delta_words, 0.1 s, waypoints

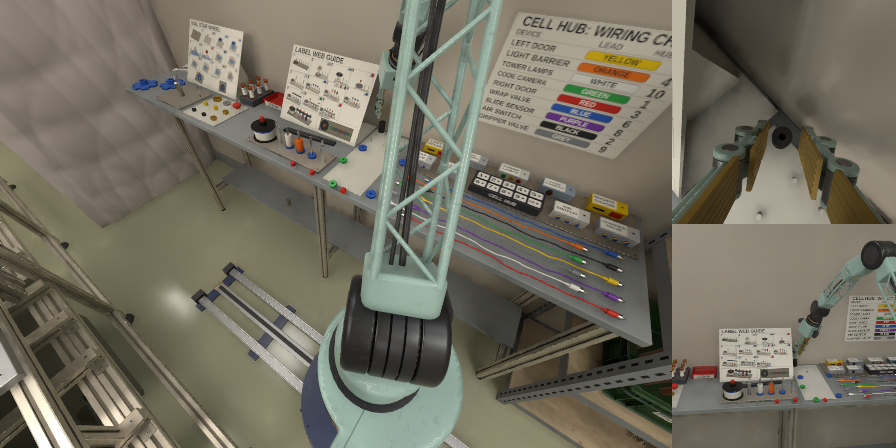R 203 508 1015, -3 91 42, 100 0 8, 38. Base. Camera 612, 0 77 63, 100 0 0

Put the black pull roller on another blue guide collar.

R left 1 down 42 near 1 tipnear 1 ccw 1 B501500500
